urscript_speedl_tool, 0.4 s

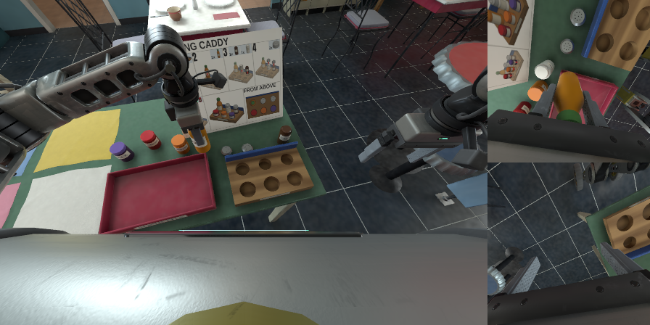R 350 339 195, 0 100 0, -100 0 0, 110. L -126 360 283, 0 100 0, 29 0 -96, 46. Base. Head 0 62. Camera 529, 0 88 47, 100 0 0

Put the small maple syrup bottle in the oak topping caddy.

speedl(in_tool([0.000, 0.000, 0.000, 0.00, 0.00, 0.00]), a=5) # right
rq_move(0) # right
speedl(in_tool([0.153, 0.119, 0.005, 0.00, 0.00, -0.66]), a=5) # left
rq_move(163) # left
set_base([0.000, 0.000, 0.000])
set_head([0.00, 0.00])
